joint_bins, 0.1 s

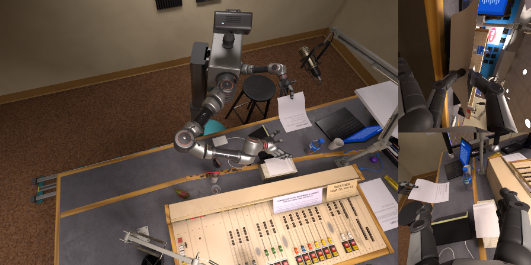R joints 90 123 -101 125 -52 27 -134, 413 -480 1257, 81 35 -46, 34 -93 -12, 126, tips 0 -75 145, 23 74 147, 0 74 147, -23 74 147. L joints 10 5 -19 115 55 -64 142, 573 3 1069, 40 -87 -29, 13 -26 96, 0, tips 0 11 146, 23 -103 129, 0 -5 149, -23 -102 129. Torso joints 865. Base. Camera 17 -962 2248, -6 44 -90, 99 14 0

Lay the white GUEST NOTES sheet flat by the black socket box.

128 128 128 128 128 128 128 255 128 128 128 128 128 128 128 128 128 128 128 128 131 131 131 139 128 119 139 0 128 127 127 128 131 130 128 130 127 128 129 129 128 128 128 128
